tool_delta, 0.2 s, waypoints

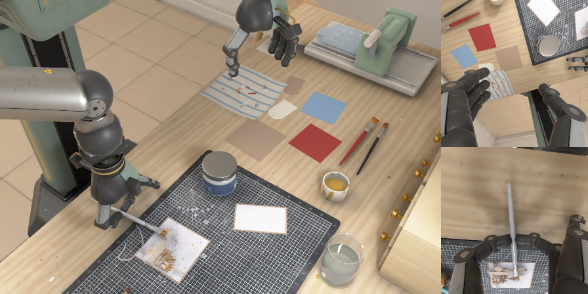R -194 758 517, 1 100 0, 44 -1 90, 3, tips 0 -13 128, 23 92 138, 0 8 130, -23 91 138. L 71 528 711, -1 100 4, -87 1 -49, 84, tips 0 52 145, 23 -50 147, 0 -50 146, -23 -50 147. Camera 772, 0 74 68, 100 0 0

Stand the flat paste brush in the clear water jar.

R477501435500500500497t500503499i500499501m500496498r500495503 L500499500500500500499t500500500i500500500m500500500r500499500
